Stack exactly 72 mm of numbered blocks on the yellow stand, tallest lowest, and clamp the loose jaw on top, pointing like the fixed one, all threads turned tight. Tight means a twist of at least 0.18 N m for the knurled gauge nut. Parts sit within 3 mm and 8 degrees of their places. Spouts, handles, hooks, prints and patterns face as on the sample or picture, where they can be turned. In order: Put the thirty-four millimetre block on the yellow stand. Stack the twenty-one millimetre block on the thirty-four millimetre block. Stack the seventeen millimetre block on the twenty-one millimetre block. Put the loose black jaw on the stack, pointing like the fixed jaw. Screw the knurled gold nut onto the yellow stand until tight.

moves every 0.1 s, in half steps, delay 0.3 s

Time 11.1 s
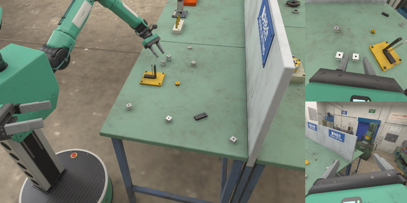C544 R427601352596506526526461412110e353673288 L499712576553567448430500428044e415606572

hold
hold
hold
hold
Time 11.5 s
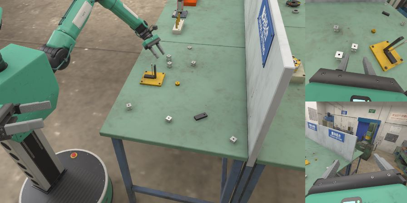C544 R427601352596506526526461412110e353673288 L499713576553567448430500428044e415607572

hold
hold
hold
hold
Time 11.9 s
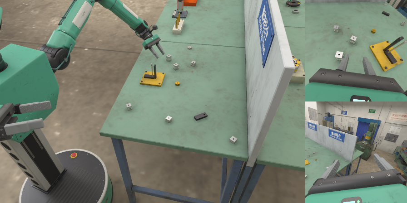C544 R427601352596506526526461412110e353673288 L499712576553567448430500428044e415607572

L507498494504504501500
L518500488507508505500
L533500481510514508500e549502472
L546502475513518509500e574500452
L557502468517520513500e592500433
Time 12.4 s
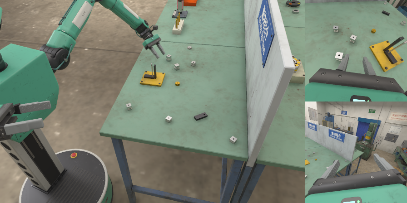C544 R427600352596506526526461412110e353673288 L500712575552568448429500430044e415607572

L559506465517522513500e598508424
L551520462513518509500e592520428
L540538462508512507500e571534448
L527546468
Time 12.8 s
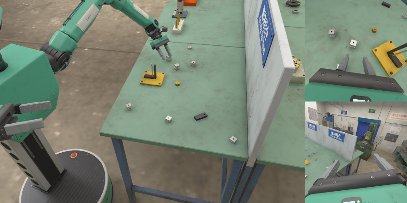C544 R427601352596507526526461412110e353673288 L512714569537578449419500441044e434607559

L516542476
L507532481
L506520485501500498500
L504510491
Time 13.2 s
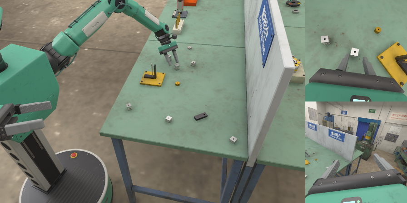C544 R427601352596507526526461412110e353673288 L519723562531581450416499446044e444614552

hold
hold
L496496500500500500460
L496496500500500500460
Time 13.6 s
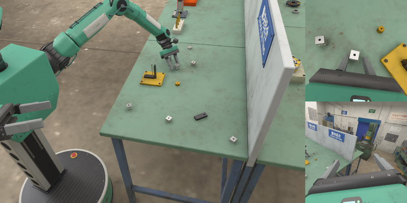C544 R427601352596506526526461412110e353673288 L520726560532581450416500446044e446616552

L496496499500500500468
hold
hold
hold
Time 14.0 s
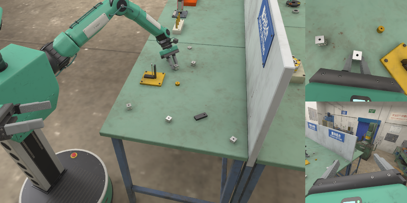C544 R427601352596506526526461412110e353673288 L520726560532581450416500446023e445616552

L496478499500498500500
L493458497500496500500
L481432488500490500500
L464418482500482500500
L448412474500474500500
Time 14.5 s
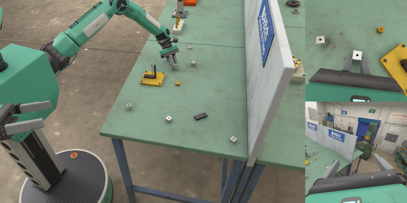C544 R427601352596506526526461412110e353673288 L520723560532581451417500445023e445613551

L435416469500468500500
L429418466500466500500
L428420466500466500500e423404462
L428422466499464502500e405412474
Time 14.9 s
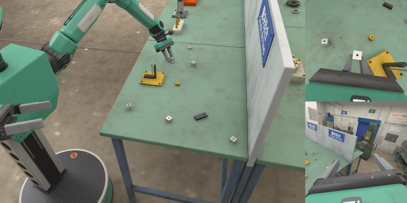C544 R427601352596506526526461412110e353673288 L511706555541581458428500431023e434592545

L426426465499464502500e390426492
L422444463500464500500e384442507
L422468463500466500500e387468527
L432494465500470500500e409490536
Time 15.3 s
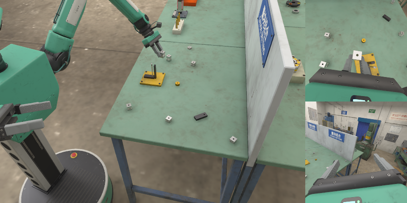C544 R427601352596506526526461412110e353673288 L496690548550581470448500414023e414573541

L446510473500476500500
L462516481500482500500
L475514488500490500500
L484508492500494500500
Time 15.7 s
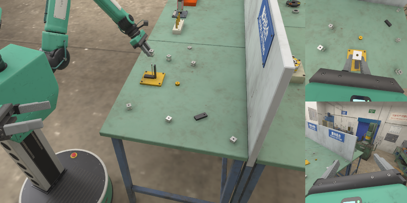C544 R426600352596506526526461412110e353673288 L482688541556581482468500405023e394570547

L489504496
L493500497500498500500
hold
hold
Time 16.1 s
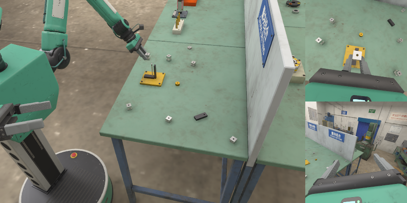C544 R427601352596506526526461412110e353673288 L479690540557581485474500403023e390572551

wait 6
L497498501
hold
hold
L497496501
hold
